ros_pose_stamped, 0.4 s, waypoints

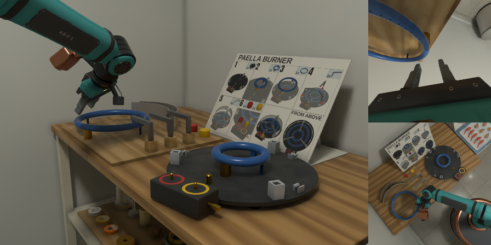R 467 531 117, -34 62 -71, -76 -63 -19, 44. Camera 349 -535 327, 37 89 -25, 92 -39 0
pose: {position: {x: 0.4673, y: 0.5307, z: 0.1167}, orientation: {x: -0.851, y: 0.362, z: 0.298, w: 0.236}}
gripper: {position: 0.0442}

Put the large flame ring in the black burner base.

pose: {position: {x: 0.4540, y: 0.5415, z: 0.0955}, orientation: {x: -0.854, y: 0.343, z: 0.272, w: 0.281}}
